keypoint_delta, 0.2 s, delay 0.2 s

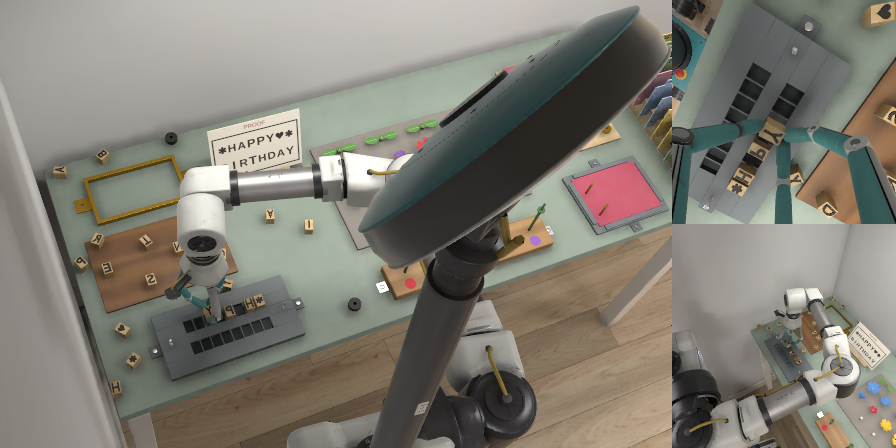R -73 1518 698, 2 100 -2, -40 3 92, 16, tips 0 -31 201, 6 3 200, -6 3 200. Base. Camera 1572, 10 86 50, 99 -11 0

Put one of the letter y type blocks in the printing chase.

R502505500490501513502500486t500504499i498496499m502497500 B500500500
